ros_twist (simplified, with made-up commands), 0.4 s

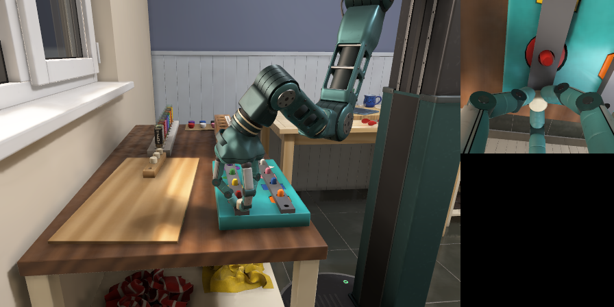R 431 241 860, -3 2 -100, -94 34 4, 13, tips 0 -12 150, 12 7 151, -16 9 151. Base. Camera 517 827 1154, -10 -95 -31, -99 11 1

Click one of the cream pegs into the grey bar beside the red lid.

twist: {linear: {x: 0.000, y: 0.000, z: 0.033}, angular: {x: 0.00, y: 0.00, z: 0.00}}
gripper: {position: 0.040}
thumb: {thumb_x: 0.000, thumb_y: 0.000, thumb_z: 0.000}
index: {index_x: 0.000, index_y: 0.000, index_z: 0.000}
middle: {middle_x: 0.000, middle_y: 0.000, middle_z: 0.000}
cmd_vel: {linear: {x: 0.000, y: 0.000}, angular: {z: 0.000}}
